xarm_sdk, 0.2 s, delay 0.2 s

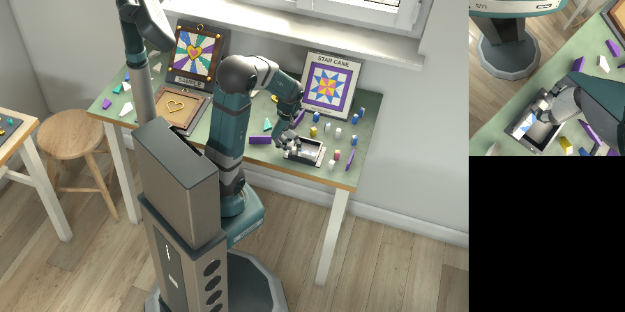R 380 30 817, 32 -52 -80, -40 69 -60, 4, tips 18 30 124, 18 57 108, 6 40 64. Base. Camera -520 -737 2108, 42 51 -75, 76 -64 0
arm.set_servo_cartesian([379.5, 30.0, 816.7, -142.8, 0.6, -149.4])
arm.set_gripper_position(33)
arm.move_thumb(17.8, 29.9, 123.6)
arm.move_index(18.5, 57.0, 107.8)
arm.move_middle(5.5, 40.3, 64.3)
base.move(0.0, 0.0, 0.0)

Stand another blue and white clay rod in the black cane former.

arm.set_servo_cartesian([382.6, 31.7, 835.4, -143.0, 0.4, -151.1])
arm.set_gripper_position(34)
arm.move_thumb(17.7, 30.2, 123.5)
arm.move_index(18.6, 57.2, 107.6)
arm.move_middle(5.3, 40.8, 65.0)
